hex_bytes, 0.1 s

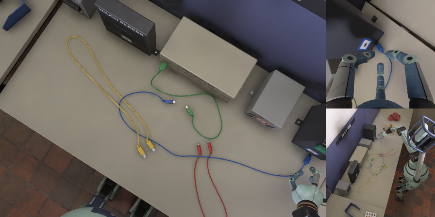R 510 1118 -108, 38 72 58, -28 69 -67, 30, tips 0 -23 147, 20 12 146, -20 11 146. Base. Camera 1184, 0 99 11, 100 0 0

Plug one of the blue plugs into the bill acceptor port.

7FB8138408437D682FC90800800800800800800800800800800800800
